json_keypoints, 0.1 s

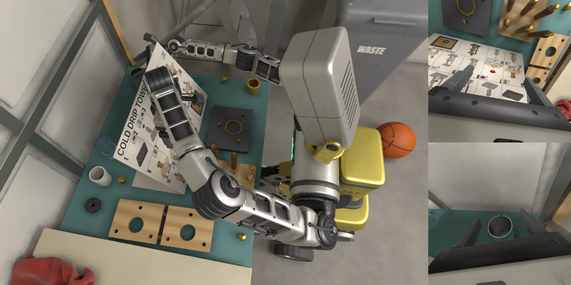R 755 -355 116, 85 28 -44, 31 -95 0, 84. L 464 -2 284, 0 0 -100, 0 100 0, 110. Base. Camera 245 368 971, 12 -44 -89, -98 -18 -5
{"right": {"points": [652.3, -388.8, 169.0, 738.3, -305.8, 115.8, 770.7, -404.6, 115.8]}, "left": {"points": [463.8, -2.1, 403.7, 463.8, 62.9, 283.6, 463.8, -67.1, 283.7]}, "base": [0.0, 0.0, 0.000]}

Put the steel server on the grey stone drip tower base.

{"right": {"points": [650.9, -387.5, 162.1, 736.8, -304.5, 108.8, 769.2, -403.3, 108.8]}, "left": {"points": [463.6, -1.9, 403.7, 463.6, 63.1, 283.7, 463.6, -66.9, 283.7]}, "base": [-0.1, 0.0, 0.000]}
